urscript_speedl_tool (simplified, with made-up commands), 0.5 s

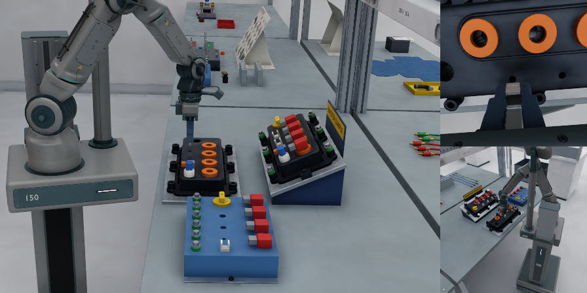R -72 670 1815, 0 100 0, 3 0 -100, 15. Base. Camera 780, 1 36 93, 100 -3 0

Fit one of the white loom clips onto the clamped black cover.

speedl(in_tool([0.000, -0.003, 0.059, 0.00, 0.00, 0.00]), a=5)
rq_move(240)
set_base([0.000, 0.000, 0.000])
